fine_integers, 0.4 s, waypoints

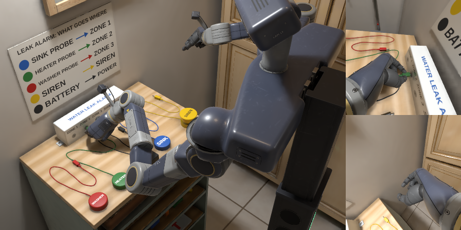R 488 -358 226, 67 18 -72, 26 -97 0, 12, tips 15 27 124, 15 66 125, 6 44 74, -10 40 66, -22 39 60. L 650 71 42, 69 -24 -68, -9 -96 26, 0, tips 11 -39 123, 16 -59 127, 7 -45 63, -10 -43 56, -22 -42 51. Base. Camera -196 806 1072, 40 -62 -67, -85 -53 -2
48829,-35780,22620,-27997,-3684,-11290,1230,1479,2724,12419,1495,6551,12515,636,4356,7427,-1011,4035,6583,-2172,3916,5972,65006,7108,4220,26532,252,10915,0,1056,-3882,12314,1589,-5919,12658,655,-4503,6332,-1000,-4309,5572,-2188,-4161,5070,0,0,0

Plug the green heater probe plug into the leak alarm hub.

49019,-35853,22519,-27992,-3679,-11269,1242,1487,2708,12422,1465,6604,12520,623,4345,7399,-1019,4043,6550,-2147,3917,5987,65872,6577,4245,26455,143,10928,52,2161,-7514,10342,2490,-1544,10009,649,-4501,6268,-1039,-4269,5573,-2084,-3993,5203,30,19,-3
